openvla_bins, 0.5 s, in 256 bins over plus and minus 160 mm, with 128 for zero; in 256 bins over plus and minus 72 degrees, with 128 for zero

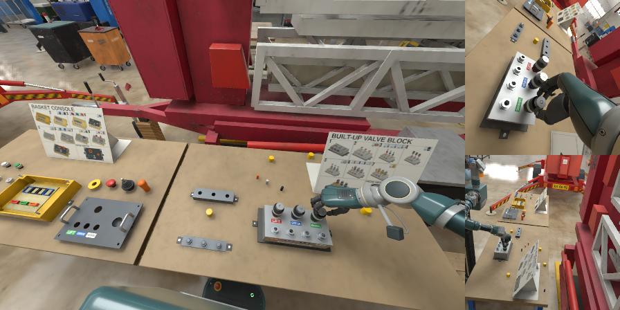R 323 202 555, 0 64 77, -93 -28 23, 26, tips 14 25 124, 24 66 126, 5 65 126, -10 43 56, -22 42 51. Base. Camera 699, 0 -66 -75

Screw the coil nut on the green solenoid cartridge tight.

127 128 129 127 62 50 78 128 129 128 128 129 128 128 130 128 128 128 131 128 127 131 128 128 128
